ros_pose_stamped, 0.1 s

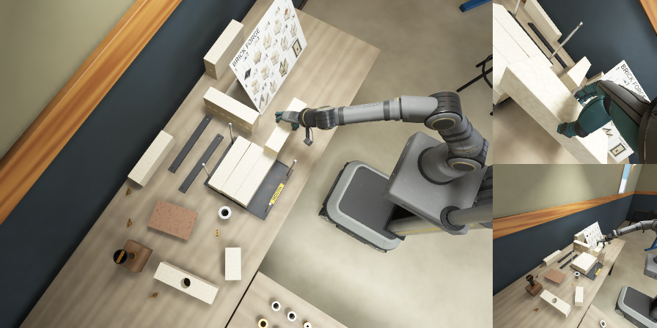R 624 165 163, 3 -6 -100, 100 2 3, 51, tips 13 10 105, 17 73 106, 3 74 105. Base. Camera 522 636 1243, 14 -23 -96, -86 -51 0
pose: {position: {x: 0.6239, y: 0.1655, z: 0.1626}, orientation: {x: 0.701, y: 0.712, z: -0.008, w: 0.032}}
gripper: {position: 0.0511}
thumb: {thumb_x: 0.0130, thumb_y: 0.0099, thumb_z: 0.1046}
index: {index_x: 0.0175, index_y: 0.0735, index_z: 0.1058}
middle: {middle_x: 0.0032, middle_y: 0.0738, middle_z: 0.1052}
base: {forward: 0.0000, left: 0.0000, turn_left: 0.000}

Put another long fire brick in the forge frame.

pose: {position: {x: 0.6097, y: 0.2336, z: 0.1829}, orientation: {x: 0.704, y: 0.709, z: -0.005, w: 0.033}}
gripper: {position: 0.0363}
thumb: {thumb_x: 0.0146, thumb_y: 0.0408, thumb_z: 0.0973}
index: {index_x: 0.0175, index_y: 0.0538, index_z: 0.1038}
middle: {middle_x: 0.0034, middle_y: 0.0623, middle_z: 0.1040}
base: {forward: 0.0000, left: -0.0001, turn_left: 0.000}
